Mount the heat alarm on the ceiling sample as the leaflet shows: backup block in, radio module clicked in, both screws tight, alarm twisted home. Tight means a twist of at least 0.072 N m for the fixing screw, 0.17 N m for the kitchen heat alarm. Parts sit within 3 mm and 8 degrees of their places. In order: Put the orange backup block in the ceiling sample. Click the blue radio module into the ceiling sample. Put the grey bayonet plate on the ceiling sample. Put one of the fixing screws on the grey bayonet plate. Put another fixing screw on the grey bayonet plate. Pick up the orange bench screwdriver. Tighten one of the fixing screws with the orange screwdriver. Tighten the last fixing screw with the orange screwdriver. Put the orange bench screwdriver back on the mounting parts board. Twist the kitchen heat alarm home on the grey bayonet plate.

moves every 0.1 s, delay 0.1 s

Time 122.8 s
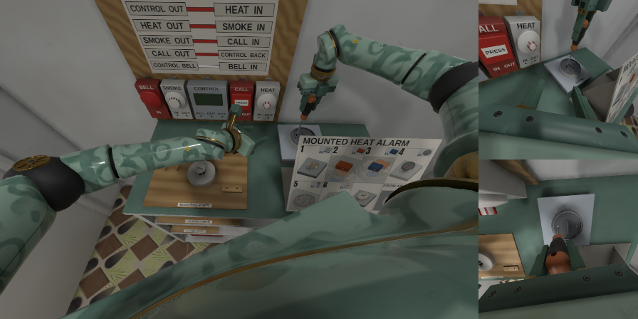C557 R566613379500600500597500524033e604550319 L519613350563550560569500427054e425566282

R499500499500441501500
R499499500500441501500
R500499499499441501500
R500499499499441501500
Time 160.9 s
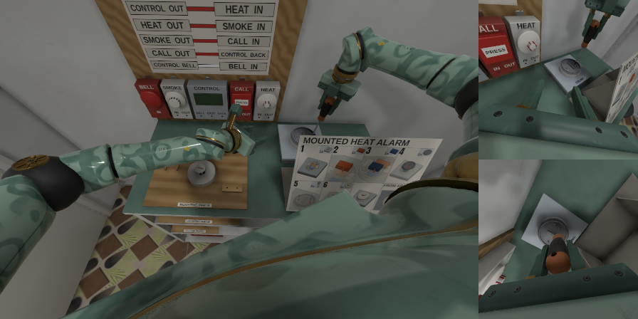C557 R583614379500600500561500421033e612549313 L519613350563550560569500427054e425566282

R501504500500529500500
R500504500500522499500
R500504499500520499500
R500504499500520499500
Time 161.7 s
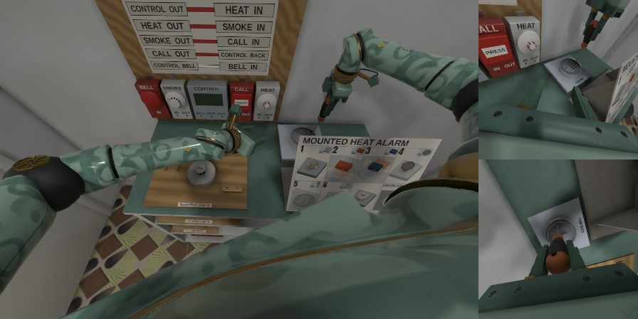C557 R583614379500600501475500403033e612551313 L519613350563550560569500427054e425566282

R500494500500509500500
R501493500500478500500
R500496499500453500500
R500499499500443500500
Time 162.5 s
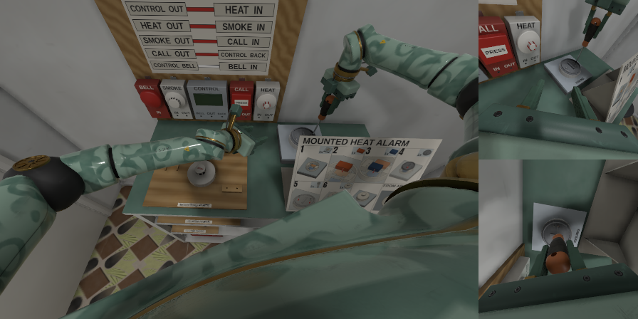C557 R583613378500600500555500417033e612548313 L519614350563550560569500427054e425566282

R500500500500441501500
R500500500500441501500
R500499500500440500500
R499499499500440500500
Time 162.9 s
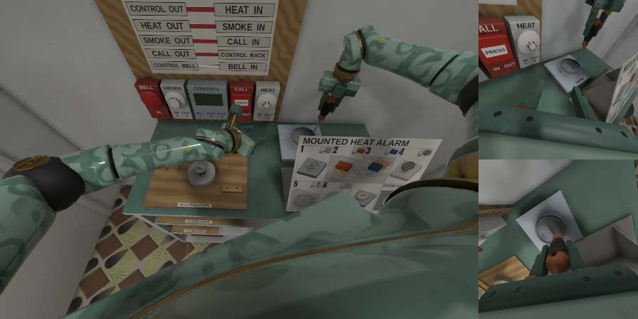C557 R583613379500600500598500479033e612548313 L519614350563550560569500427054e425566282

R499500499500440500500
R500500500500441501500
R500499500500441501500
R500499499500441500500
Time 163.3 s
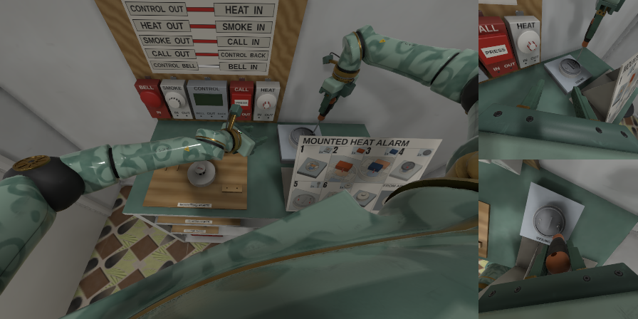C557 R583613379500600501570500571033e612546313 L519614350563550560569500427054e425566282

R499499499500440500500
R499500499499440500500
R500500499499441500500
R500500499500441500500
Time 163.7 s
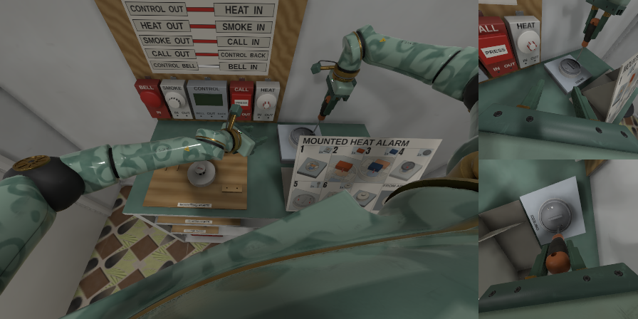C557 R583613379500600500499500600033e612545313 L519614350563550560569500427054e425566282

R500499499500440501500
R500499499499441501500
R500500500499445500500
R500504500500465500500
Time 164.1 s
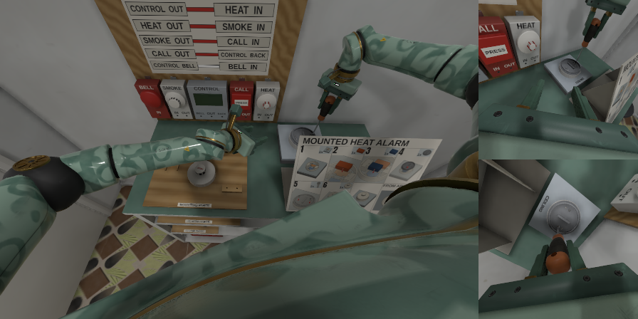C557 R583613378500600500422500563033e612544314 L519614350563550560569500427054e425566282

R500506499500487500500
hold
R500503499
hold
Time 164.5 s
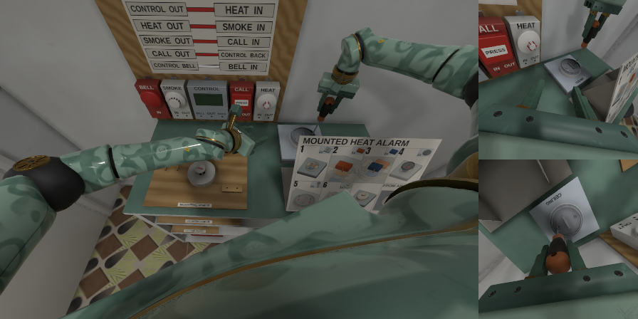C557 R583614379500600501406500535033e612544314 L519613350563550560569500427054e425566282

hold
R501503499500525500500
R501503499500550500500
R501503500500560500500
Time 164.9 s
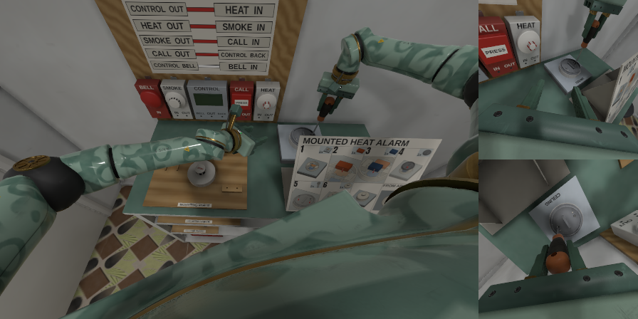C557 R583614379500600500412500547033e612545314 L519614350563550560569500427054e425566282

R500503500500560499500
R500503500500561499500
R501503500500561500500e500500500
R501503500500561500500
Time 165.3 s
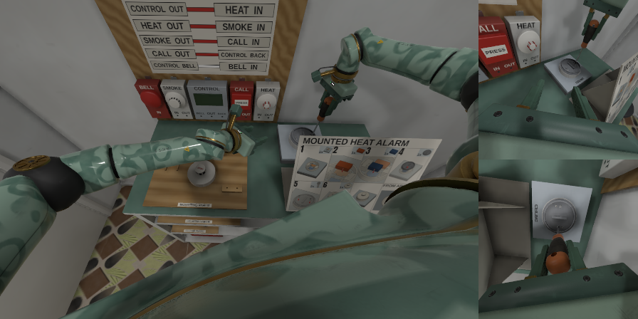C557 R583614379500600500492500600033e612546314 L519614350563550560569500427054e425566282

R500503499500560499500
R500503499500560499500
R501504499500561500500
R501504499500561500500
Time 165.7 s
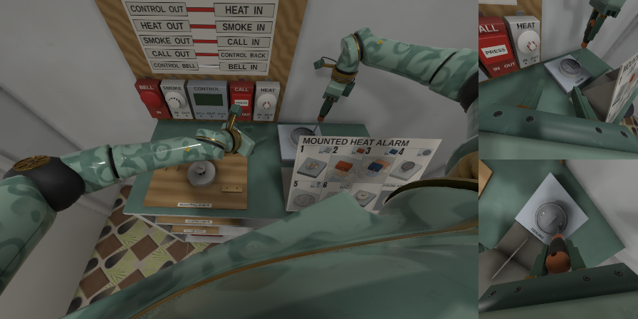C557 R583614379500600500572500569033e612547314 L519614350563550560569500427054e425566282

R501504500500559500500
R500504500500550499500
R500504500500542499500
R500504499500537500500
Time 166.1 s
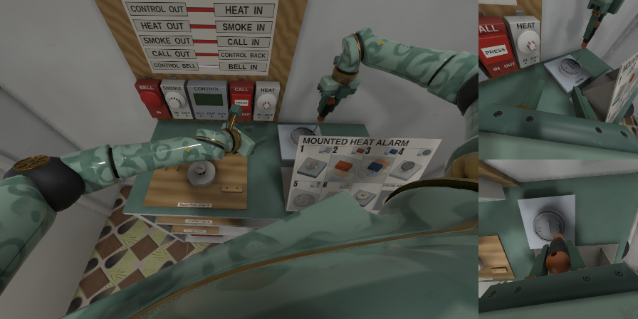C557 R583614379500600500600500504033e611548314 L519614350563550560569500427054e425566282

R501503499500536500500
R501503500500536500500
R500503500500536500500
R500503499500536499500
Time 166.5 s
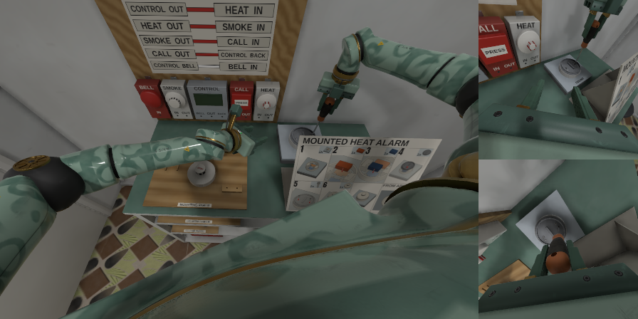C557 R583614379500600500588500453033e612549313 L519614350563550560569500427054e425566282

R500503499500535499500
R500503500500535500500
R500503500500536500500
R500503500500536500500
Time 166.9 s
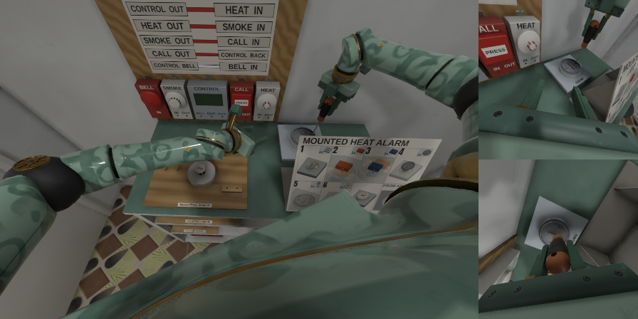C557 R583614379500600500547500412033e612550313 L519614350563550560569500427054e425566282

R500503499500536499500
R500503499500536499500
R500503499500534500500
R501503500500526500500
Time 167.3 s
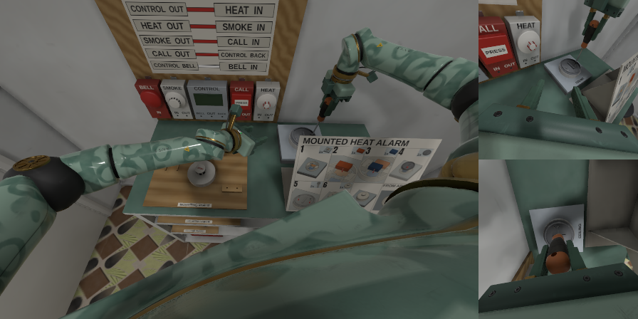C557 R583614379500600500497500400033e612551313 L519614350563550560569500427054e425566282

R501503500500518500500
R500500500500497500500
hold
hold
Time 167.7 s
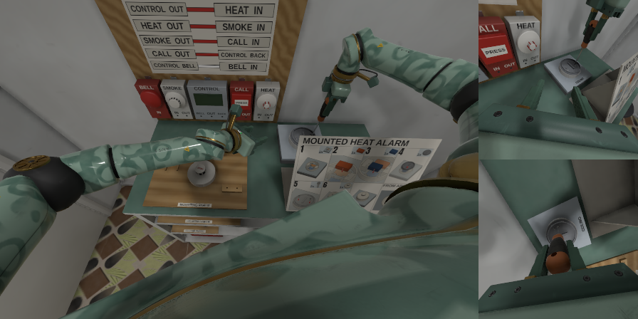C557 R583614379500600500483500401033e612551313 L519614350563550560569500427054e425566282

hold
hold
R500501500500506500500
R500502500500512500500
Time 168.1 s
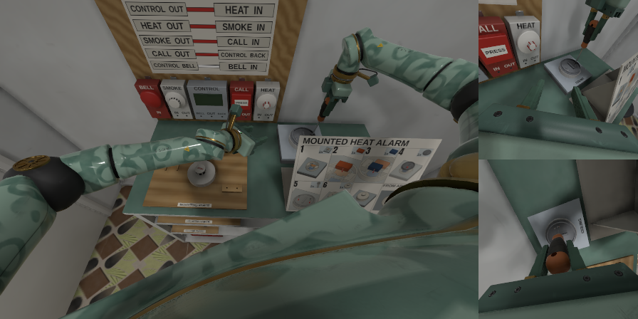C557 R583614379500600500486500401033e612551313 L519614350563550560569500427054e425566282

R500503500500514500500
R500503500500513500500
R500503500500509500500
hold
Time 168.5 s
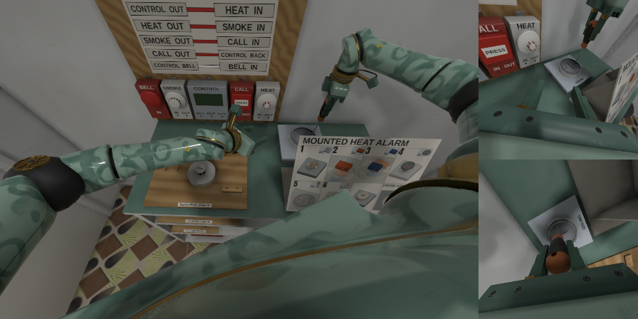C557 R583614379500600500468500405033e611552313 L519614350563550560569500427054e425566282

hold
R501500500
R501496500
R500490500
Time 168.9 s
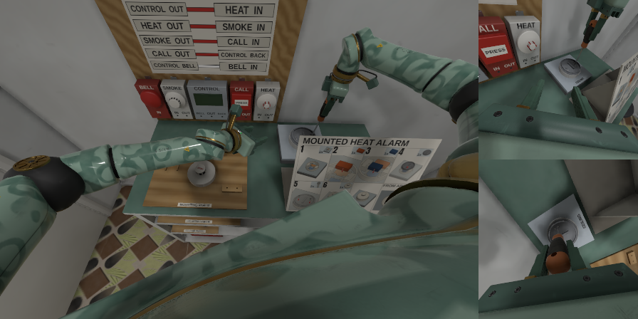C557 R583614379500600500467500406033e611552313 L519614350563550560569500427054e425566282

R499483500500499499500
R496479498501492499500
R492486496500482498500
R489493495499471497500
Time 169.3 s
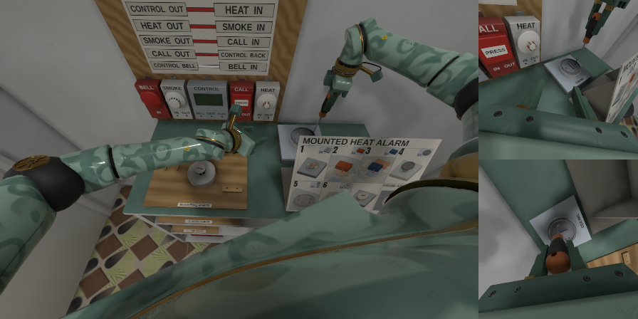C557 R582608378501600501474501403033e612550313 L519613350563550560569500427054e425566282

R485497495500462496500
R482499494501458496500
R481499493501456496500
R482499493502456496500
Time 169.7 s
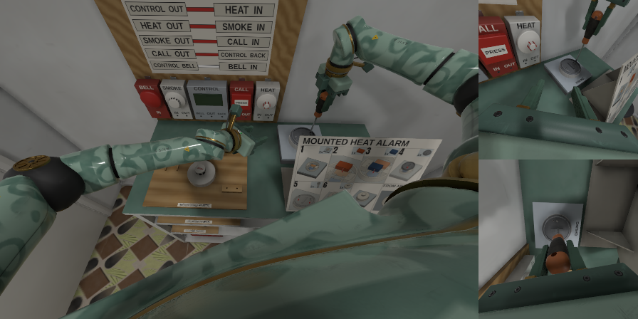C557 R574607376507600504539501408033e611548314 L519614350563550560569500427054e425566282

R482499495503456496500
R481500495503456497500
R480500494503456498500
R480499495504456499500
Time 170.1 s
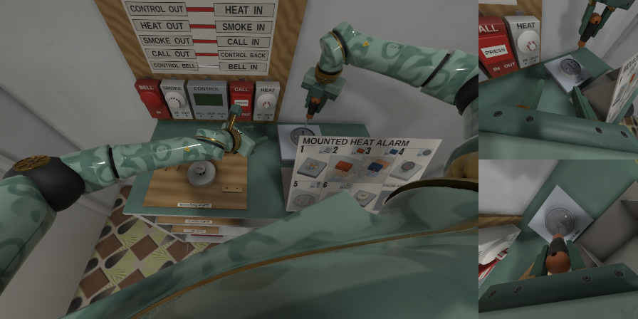C557 R566607374507599514588500452033e611548313 L519614350563550560569500427054e425566282

R479499494505455499500
R479499494505455500500
R479499494505456501500 L500499500
R478500493504456502500 L500498500
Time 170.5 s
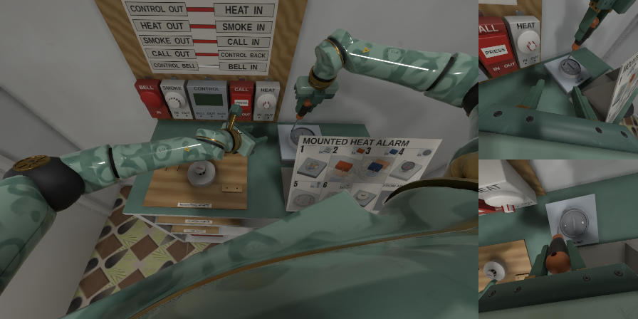C557 R557607371496597523599500517033e613547312 L519614350563550560569500427054e425566282

R478500493504456502500 L500497499
R478499492504456503500 L500495499
R478498492504455504500 L500494499
R478498491503455505500 L500494499
